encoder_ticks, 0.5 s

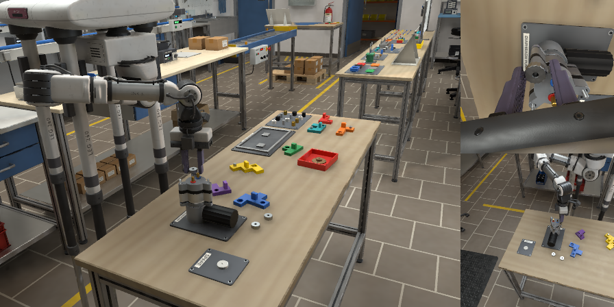R joints 83 104 -86 140 102 -82 117, 545 -66 147, 0 -1 -100, 87 49 0, 31. Torso joints 663. Base. Camera 1315 -788 628, -60 70 -39, 76 64 -4
2993,3232,1069,3636,3208,1112,3381,31,663,0,0,2048

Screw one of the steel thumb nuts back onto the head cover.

2986,3159,1095,3636,3179,1039,2591,31,663,0,0,2048
